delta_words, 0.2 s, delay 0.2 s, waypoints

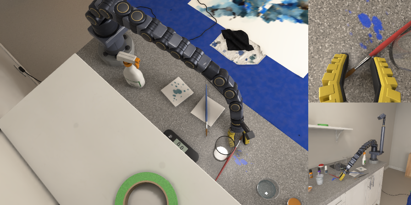R 190 1028 240, 12 80 -58, -98 0 -20, 32. Camera 1046, -12 92 37, 99 13 0

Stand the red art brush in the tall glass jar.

R left 1 down 7 tipaway 0 close 15
